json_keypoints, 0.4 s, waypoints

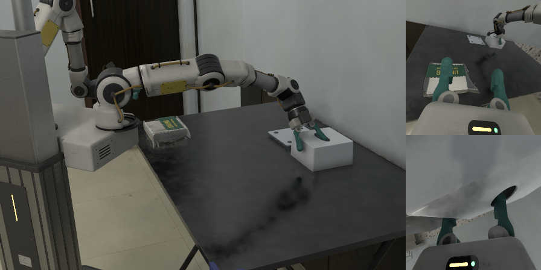R 411 -666 68, -33 -54 -77, 68 -70 20, 72. L 375 -37 187, 46 -87 -15, -88 -47 1, 72. Camera -1036 -1005 673, 83 42 -36, 43 -90 -4
{"right": {"points": [451.0, -601.0, 160.9, 380.2, -633.7, 58.8, 442.8, -698.4, 77.5]}, "left": {"points": [319.8, 67.6, 205.2, 334.5, -58.8, 187.3, 415.8, -15.7, 186.3]}}

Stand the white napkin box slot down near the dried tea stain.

{"right": {"points": [450.8, -601.7, 159.3, 393.5, -648.3, 61.2, 428.7, -685.1, 71.9]}, "left": {"points": [319.9, 67.9, 204.9, 334.6, -58.5, 187.2, 415.9, -15.4, 186.2]}}
